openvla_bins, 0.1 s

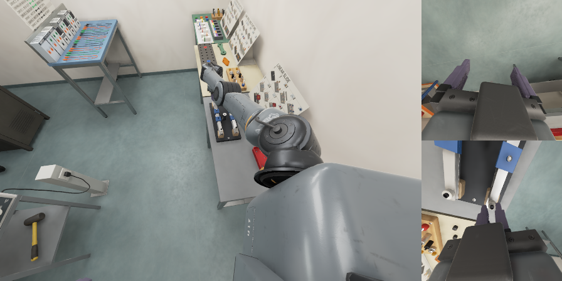R 28 -303 1004, 0 49 87, -81 51 -29, 18. L -469 561 490, 0 50 87, 22 -85 49, 94. Base. Head -77 60. Camera 1673, 0 -50 -87

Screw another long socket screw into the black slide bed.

128 125 123 128 128 128 49 128 128 128 128 128 128 255 128 128 128 128 128
